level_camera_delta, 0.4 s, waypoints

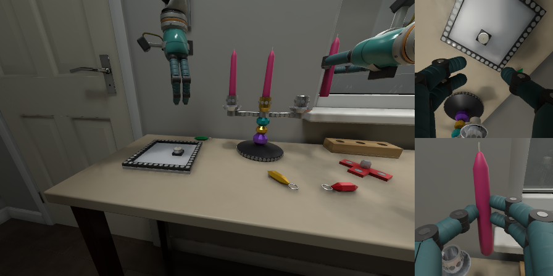R 318 -49 403, 4 8 100, 100 0 -4, 11, tips 0 -14 144, 12 13 146, -12 14 146. L -77 29 401, 0 100 0, -34 0 94, 41, tips 0 29 146, 12 -28 146, -12 -28 147. Base. Head 10 20. Camera 202, 0 34 94, 100 0 0

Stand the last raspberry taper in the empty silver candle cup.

R443468499500486501489t500519490i500485493m500485493 L500499500500500500501t500500500i500499500m500500500
